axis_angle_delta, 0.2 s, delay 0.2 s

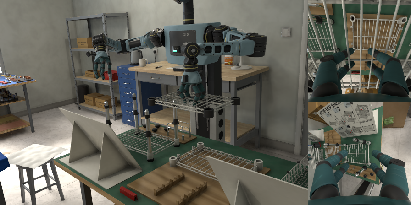R 506 -256 376, 34 46 -82, -1 -87 -50, 53, tips 19 -35 131, 19 35 131, -19 35 131, -19 -35 131. L 464 326 291, 0 1 -100, 0 100 1, 30, tips 18 26 130, 19 -20 129, -19 -20 130, -19 26 130. Base. Camera 1423 1076 627, -67 -69 -26, -70 71 -7

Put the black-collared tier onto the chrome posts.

right position: 0.0 -0.1 0.0; rotation: 0.94 -0.33 0.02 0.1; thumb: 0.0 0.0 0.0; index: 0.0 0.0 0.0; ring: 0.0 0.0 0.0
left position: 0.3 -13.8 0.8; rotation: -0.56 0.83 -0.01 0.4; gripper: 1.5; thumb: 0.0 -1.1 -0.3; index: 0.0 1.8 -0.6; middle: 0.0 1.8 -0.7; ring: 0.0 -1.9 -0.6
base: 0.0 0.0 0.0
